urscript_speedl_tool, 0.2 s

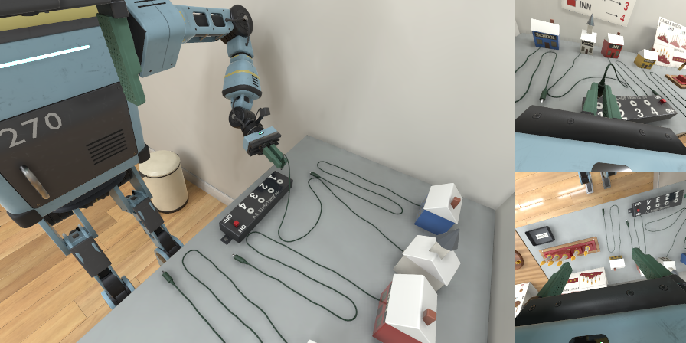R -155 106 184, 0 100 0, 61 0 79, 110. L 77 477 570, 57 22 -79, -81 -2 -58, 11. Base. Camera 1390, 1 67 74, 100 -2 0

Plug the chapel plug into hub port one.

speedl(in_tool([0.000, 0.000, 0.000, 0.00, 0.00, 0.00]), a=5) # right
rq_move(0) # right
speedl(in_tool([-0.019, 0.005, 0.008, -0.02, 0.00, -0.03]), a=5) # left
rq_move(255) # left
set_base([0.000, 0.000, 0.00])
